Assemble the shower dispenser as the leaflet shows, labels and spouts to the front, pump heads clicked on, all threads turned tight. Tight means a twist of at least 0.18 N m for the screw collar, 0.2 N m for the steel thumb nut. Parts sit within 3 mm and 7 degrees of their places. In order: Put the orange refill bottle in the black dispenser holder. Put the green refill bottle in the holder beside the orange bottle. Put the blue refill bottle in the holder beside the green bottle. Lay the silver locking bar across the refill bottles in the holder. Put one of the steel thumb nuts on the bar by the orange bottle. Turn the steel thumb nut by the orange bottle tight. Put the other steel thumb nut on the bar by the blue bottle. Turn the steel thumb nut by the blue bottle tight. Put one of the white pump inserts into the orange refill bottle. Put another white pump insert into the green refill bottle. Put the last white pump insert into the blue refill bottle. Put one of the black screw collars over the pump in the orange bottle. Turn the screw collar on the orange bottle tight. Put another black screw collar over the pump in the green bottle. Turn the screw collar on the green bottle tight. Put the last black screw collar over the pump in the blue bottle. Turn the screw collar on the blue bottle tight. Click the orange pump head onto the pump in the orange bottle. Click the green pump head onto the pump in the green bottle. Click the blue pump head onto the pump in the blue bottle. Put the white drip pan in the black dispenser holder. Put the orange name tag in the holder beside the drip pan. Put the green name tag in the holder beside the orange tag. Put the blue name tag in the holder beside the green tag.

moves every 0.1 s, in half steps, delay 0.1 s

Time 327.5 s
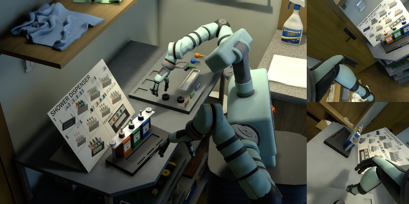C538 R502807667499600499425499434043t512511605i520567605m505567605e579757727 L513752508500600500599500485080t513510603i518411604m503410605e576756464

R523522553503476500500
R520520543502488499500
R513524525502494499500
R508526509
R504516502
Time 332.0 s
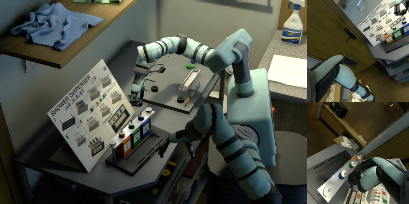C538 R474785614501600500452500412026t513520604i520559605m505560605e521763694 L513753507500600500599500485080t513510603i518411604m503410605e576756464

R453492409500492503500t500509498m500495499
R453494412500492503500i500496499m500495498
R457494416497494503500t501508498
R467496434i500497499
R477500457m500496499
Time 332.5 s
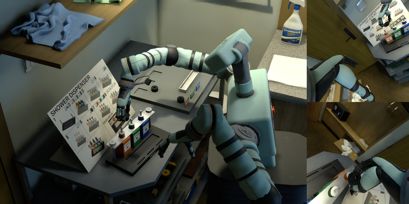C538 R462784590501600500458501409027t512519604i521559605m505559605e511761669 L513753507500600500599500485080t513510603i518411604m503410605e576756464

R488512479t501511498i499496499m500495499
R496522495t501514497i499494499m500493498
R500516503i499493499
hold
Ri499494499
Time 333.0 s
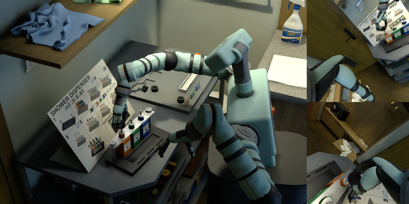C538 R460787587500600499457500410026t512520604i520559605m505560605e510764666 L513753507500600500599500485080t513510603i518411604m503410605e576756464

Rt500512498
Rt500510498i499495499m500494498
hold
Rt501509498i500496499m500495499
Rt501508498i500497499m500496499
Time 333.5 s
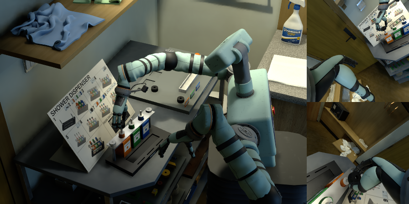C538 R460787587500600499457499410027t512520605i520559605m505560605e510764666 L513753507500600500599500485080t513510603i518411604m503410605e576756464

R503496503t501507499
R504496505
Rt501509498i499496499m500495498
Rt501510498
hold
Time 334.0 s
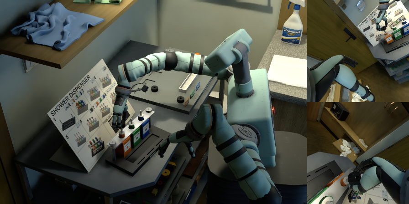C538 R460787588500600499457499410027t512519605i520559605m505559605e510764666 L513753507500600500599500485080t513510603i518411604m503410605e576756464

Rt501510498
R503500500501498502500t501511497i499495499m500494498
R505508496503498500500
R505514496
R504514499t501513497
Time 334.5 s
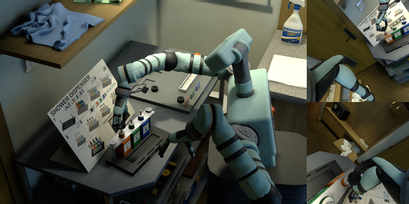C538 R461789587500600500458501409027t512520604i520559605m505559605e510765666 L513753507500600500599500485080t513510603i518411604m503410605e576756464

R503516500t501515497i499493499m500493498
R501518502m500492498
R501518502
R503516500t501514497m499493498
R503512500t501511497i500495498m499494498
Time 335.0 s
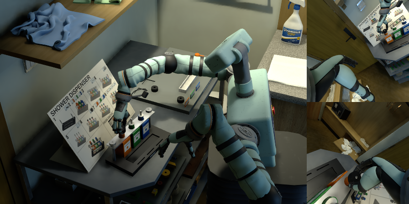C538 R460795587500600500458501409026t512520605i520559605m505559605e510768666 L513753507500600500599500485080t513510603i518411604m503410605e576756464

R503510503t500509498i500496499m500495499
R503508503t500508498i500497499m500496499
Rt500509498m500495498
Ri499496499
Rt501511498i499495499m500494498
Rt501513497m500493498
R504498502500524500500t501514497i499494499
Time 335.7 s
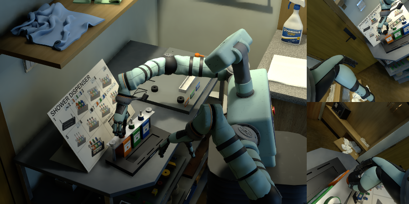C538 R460797587500600500458500409027t512520604i520559605m505560605e510769666 L513753507500600500599500485080t513510603i518411604m503410605e576756464

R504496502500566500500
R504496502500594500500
R503496500501602502500t502513497
R503496500501604502500
R503498500500604503500t502511498i499495499m500493498
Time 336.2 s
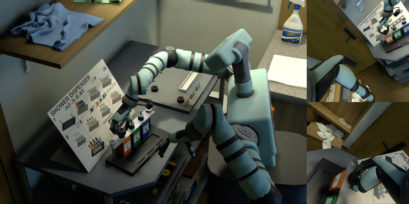C538 R461797587501600501409501459026t511520604i520558605m505560605e511755663 L513753507500600500599500485080t513510603i518411604m503410605e576756464

R503498500500604503500t501506499i500497499m500496499
R503496500500604500500t499500500i500499500m500499500
R503496500501584502500t500499500i500501500m500501500
R504496502501550502500t500499500i500502500m500502500
R503496503502500499500t501498500i500503500m500502500
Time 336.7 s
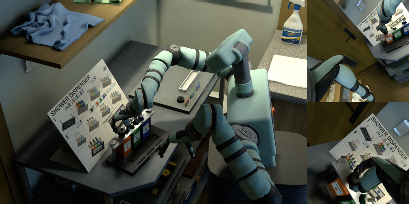C538 R460797586500600500410500544029t511518605i520560605m505562605e514744644 L513753507500600500599500485080t513510603i518411604m503410605e575756464

R503496503502442499500t501497500i500503500m500502500
R504496505500406500500t500497500i500503500m500502500
R504496505500396500500t501497500m500501500e490552589
R503496503500396500500
R503496500500396500500t501499500
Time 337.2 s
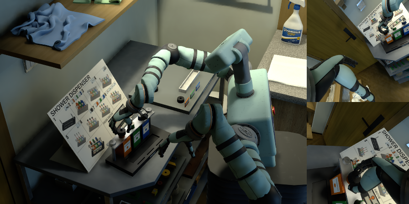C538 R461797587500600501401501490036t511515605i520563605m505564605e511751659 L513752508500600500599500485080t513510603i518411604m503410605e575756464

R500498500499394498500t501505500i499495500m500495500
R501498502499394498500t501510499i499496500m500496499
R501498502497414500500t500502500i500499500m500498500
R501498502496450501500t500503500i500498500m500498500
R501496502497502500500t500510498i500494499m500494499
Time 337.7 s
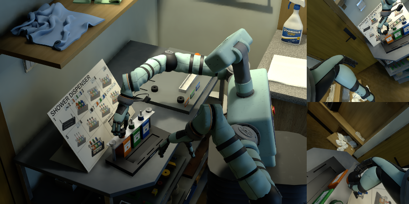C538 R460797587500600501453501412030t513519605i520561605m505561605e510768667 L513753507500600500599500485080t513510603i518411604m503410605e576756464

R504496502500560500500t501518495i499491498m500491497
R504496502500594500500t501516496m500493498
R504496502500602500500t502513497i499493499
R503496500500604500500t502510498i499494499m500494499
R501496502500604503500t502508498i499495499m500495499
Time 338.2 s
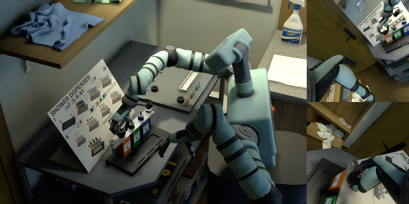C538 R460797587501600501413501450026t512520604i520559605m505560605e511758666 L513752507500600500599500485080t513510603i518411604m503410605e576756464

R501496502501604502500t501504499i500498499m500497499
R503498500501604502500t500501500i500500499m500500499
R504496502501586502500t499500500i500501500m500501500
R504494502501550502500t500499500i500502500m500502500
R503496503503498500500t500499500i500502500m500502500
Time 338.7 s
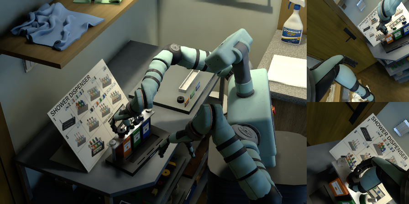C538 R460797586500600500410500544030t511518604i521561605m506561605e514743644 L513753507500600500599500485080t513510603i518411604m503410605e576756464

R503498503502442499500t501498500i500503500m500503500
R503498503499408498500m500502500
R503496503500396500500t500497500
R503496503500394500500t500498500
R503498500499396498500
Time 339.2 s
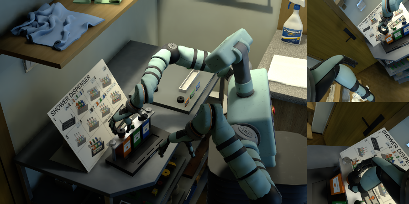C538 R460797587500600501402501479035t512516604i521564605m506564605e511755663 L513752508500600500599500485080t513510603i518411604m503410605e576756464

R503498500497396500500t501504500i499496500m500495500
R501498502497394500500
R501496502497414500500t501501500i500498500m500499500
R501498502497450500500t501506499i500499500m500498499
R503498503498502501500t501514497i499496499m500495498
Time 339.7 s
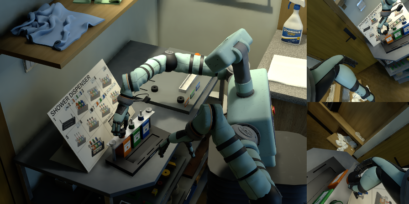C538 R460797587500600501453501412030t513518604i520561605m506561605e510768667 L513753507500600500599500485080t513510603i518411604m503410605e576756464

R504496502500560500500t501519494i499492498m499492497
R504496502500592500500t501517495
R503496500500602500500i499491499m499490498
R503496500501604502500t502514497i499492499
R501496502501606502500t502513497m500491498
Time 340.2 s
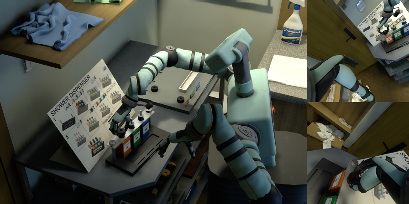C538 R460797587501600500409501459026t512521604i520560605m505561605e511754663 L513752507500600500599500485080t513510603i518411604m503410605e576756464

R501496502500604503500t501507498i500497499m500496498
R501498502501604502500t500501500i500501500m500501500
R503496503501586502500t500500499i500502500m500502500
R504494502501550502500t500499500i500502500m500502500
R504496502501522502500t500499500i500503500m500502500
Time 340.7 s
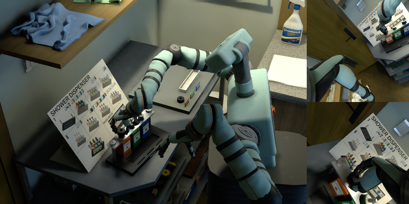C538 R460797586500600500410500544030t512519604i520561605m505562605e514743643 L513753507500600500599500485080t513510603i518411604m503410605e576756464

Rt500499500m500502500
Rm500501500
Ri500499500
Rm500499500
Rt500498500i500499500
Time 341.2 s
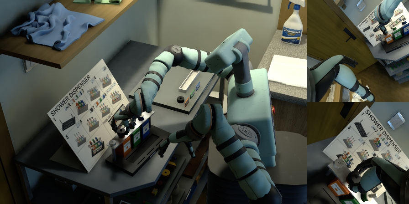C538 R460797587499600500413499549032t512518604i520562605m505563605e514743642 L513753507500600500599500485080t513510603i518411604m503410605e576756464

Ri500501500m501500500
R501496502499476498500t500498500m500501500
R501496502500434497500
R501498502500406500500t501498500
R501498504498398501500
R501496504499396498500
